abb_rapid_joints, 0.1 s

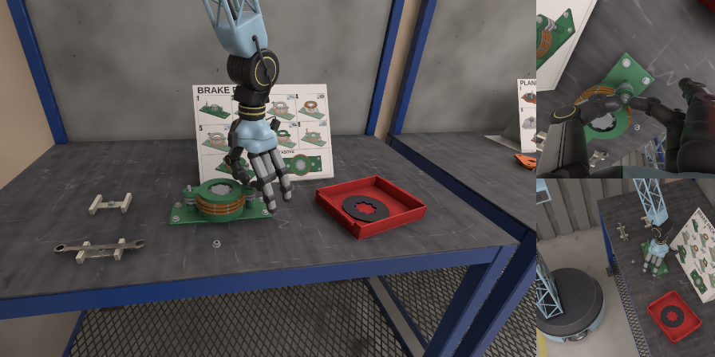R joints 26 71 -15 89 36 25 82, 617 -409 77, 0 1 -100, -83 -56 -1, 8, tips 0 -17 157, 30 95 176, 0 15 160, -30 99 175. Torso joints 892. Base. Camera -1 -283 447, 84 -24 -49, -25 -97 4
MoveAbsJ [26.1,70.7,-14.5,89.0,35.5,25.4,82.1], vmax, fine, tool0;
g_MoveTo 8.3;
Set_thumb [0.0,-16.8,157.2];
Set_index [30.3,95.1,175.6];
Set_middle [0.0,14.8,160.1];
Set_ring [-30.3,99.2,174.7];
Set_torso [892.0];
Set_base [0.0,0.0,0.0];

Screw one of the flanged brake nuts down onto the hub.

MoveAbsJ [22.5,71.7,-19.2,89.2,44.1,27.2,100.1], vmax, fine, tool0;
g_MoveTo 0.0;
Set_thumb [0.0,-12.3,155.1];
Set_index [30.3,94.2,176.0];
Set_middle [0.0,6.8,155.7];
Set_ring [-30.3,98.1,175.3];
